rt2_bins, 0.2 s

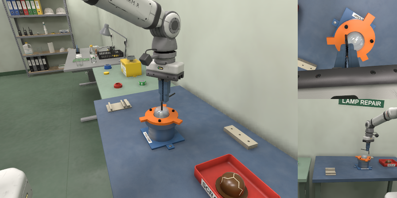R 618 172 171, -1 0 -100, -55 84 1, 4. Camera 385 -311 419, 31 85 -42, 93 -36 -4

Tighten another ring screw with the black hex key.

0 136 138 129 128 126 213 255
